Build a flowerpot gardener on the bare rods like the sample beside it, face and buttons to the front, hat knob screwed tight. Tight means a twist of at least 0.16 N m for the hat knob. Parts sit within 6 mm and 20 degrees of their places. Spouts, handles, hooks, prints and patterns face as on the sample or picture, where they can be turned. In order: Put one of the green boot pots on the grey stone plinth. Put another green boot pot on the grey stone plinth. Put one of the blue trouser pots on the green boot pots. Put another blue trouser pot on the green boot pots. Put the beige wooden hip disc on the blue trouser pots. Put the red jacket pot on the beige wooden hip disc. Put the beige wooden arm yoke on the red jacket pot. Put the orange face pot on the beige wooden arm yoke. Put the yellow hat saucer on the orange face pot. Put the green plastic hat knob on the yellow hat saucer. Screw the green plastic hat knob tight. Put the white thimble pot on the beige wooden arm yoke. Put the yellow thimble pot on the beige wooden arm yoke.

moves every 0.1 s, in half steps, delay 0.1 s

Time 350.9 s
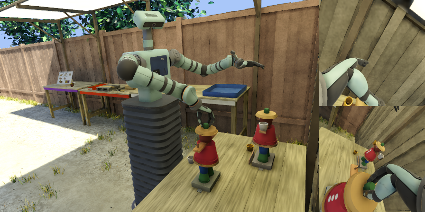C517 R553603494500600500597499523020t510521604i518551605m503556605e468525472 L637547563476526407403500525081t513528593i518394596m503394594e589559671

R497494500498512501500 Li500497497
R497494500500522500500 Li500497497
R498496501500534500500t509522493i499489497m501489497 Li500497497
R498496501500538500500t494511497i500493498m501494499 Li500497497
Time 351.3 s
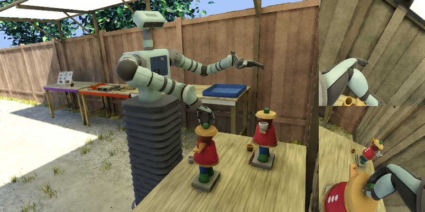C517 R553603494500600500599500512002t522534601i517545602m503552603e467526472 L637547563476526407403500525081t513528593i517395596m503394594e589559671

R498496501500534500500t492501501i500497500 Li500497497
R497498500500526500500t492496502i500499500m500500501 Li501497497
R497498500500514500500i500498500m500499501 Li501497497
Rt495500500i500496499m500498500 Li500497497
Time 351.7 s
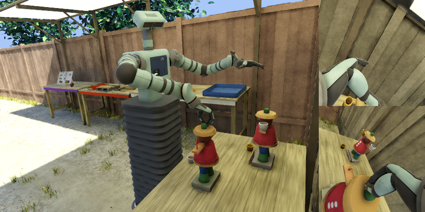C517 R554602494500600500600500491000t518536601i517545604m504549603e467529472 L637547564476526407403500525081t513528593i517394596m503394594e589559671

Rt496503499i500494498m500497499 Li500497497
Rt497505499i500493498m500497499 Li500497497
Rt498508498i500492497m500496499 Li500497497
Rt498510497i500491496 Li500498497
Rt499511495i499490495m500496498 Li500498497
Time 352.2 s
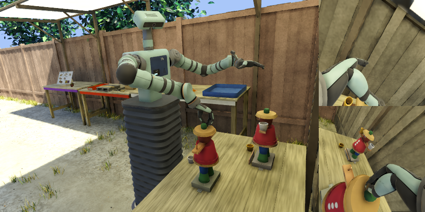C517 R554602494500600500599500489000t517536602i517544604m503546604e467529472 L637547564476526407403500525081t513528593i518394595m503394594e589559671

Rt499509496m500498499 Li500498497
Rt498500499i500499499m500505501 Li501497497
Rt497483503i501514501m500512502 Li501497497
Rt497474503i501522501m500523502 Li500497497
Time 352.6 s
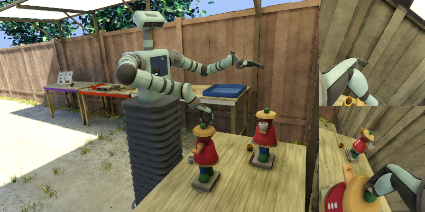C517 R554602494500600500599500489000t516537601i516545604m503545603e467529472 L637547563476526407403500525081t513528593i517395596m503394594e589559671

Rt497473503i501521501 Li500497497
Rt496475500i501516500 Li500497497
Rt497485499 Li500497497
Rt499497500i500502500 Li500497497
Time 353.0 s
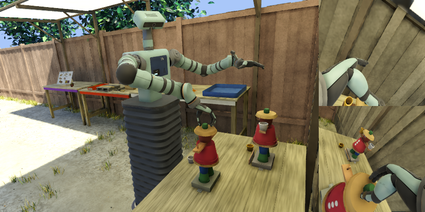C517 R553602494500600500599500489047t513508604i518568605m503568605e467529472 L637547564476526407403500525081t513528593i518395596m503394594e589559671

Rt500503500 Li500497497
Rt501505501 Li500497497
Li500497497
Li501497497
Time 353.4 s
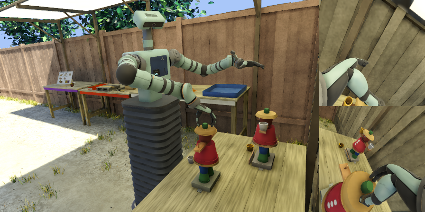C517 R553602494500600500599500489048t512508604i518569605m503568605e467529472 L637547563476526407403500525081t513528593i517394595m503394594e589559671

Li501497497
Li500498497
Li500498497
Li500498497
Li500497497
Li500497497
Li500497497
Li500497497
hold
Li501497497
Li501497497
Li500497497
Li500497497
Li500497497
Li500497497
Li500498497
Li500498497
Li500498497
Li501497497
Li501497497
Li500497497
Li500497497
Li500497497
Li500497497
Li500497497
Li500497497
Li500497497
Li500497497
Li501497497
Li501498497
Li500498497
Li500498497
Li500497497
Li500497497
Li500497497
Li500497497
Li500497497
Li501497497
Li501497497
Li500497497
Li500497497
Li500497497
Li500497497
Li500498497
Li500498497
Li500498497
Rt500497500i500502500m500503500 Li500497497
R497488502t500494500i500506500m500507500 Li501497497
R497476502t500494500 Li501497497
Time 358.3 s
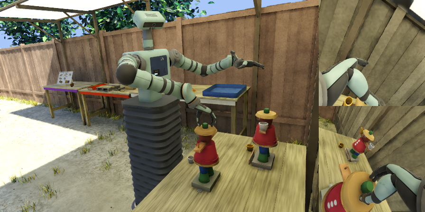C517 R553602494500600500599500489047t513510605i518569605m503569605e467529472 L637547563476526407403500525081t513528593i517395596m503394594e589559671

R493460510504502499500 Li500497497
R488450521509506498500 Li500497497
R480462540515510496500 Li500497497
R470482557524514495500 Li500497497
